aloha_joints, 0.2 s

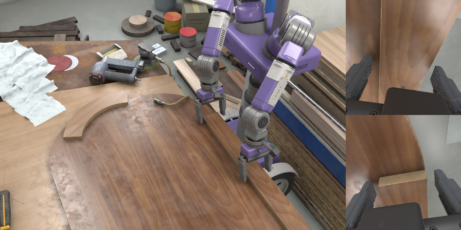R joints -46 74 -12 75 15 35 119, 427 237 37, 0 26 -97, -100 0 0, 94. L joints 40 45 0 81 -45 39 -97, 426 558 38, 0 26 -97, -100 0 0, 94. Torso joints 321. Camera 1122 1291 1234, -32 -65 -69, -90 43 1
[0.690, 0.779, 0.003, 1.419, -0.784, 0.684, -1.700, 1.00, -0.798, 1.289, -0.217, 1.317, 0.254, 0.617, 2.085, 1.00, 0.321]

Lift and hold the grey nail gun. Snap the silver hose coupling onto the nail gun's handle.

[0.691, 0.783, 0.003, 1.416, -0.783, 0.685, -1.700, 1.00, -0.798, 1.289, -0.217, 1.317, 0.254, 0.618, 2.085, 1.00, 0.321]
